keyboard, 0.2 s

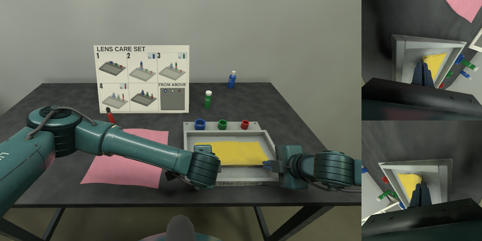R 284 469 319, -15 80 59, 1 59 -80, 2. L 75 469 317, 14 81 57, -1 -58 82, 2. Base. Head 0 41. Camera 499, 0 66 75, 100 0 0

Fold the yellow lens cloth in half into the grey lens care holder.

R> z10 L> z11
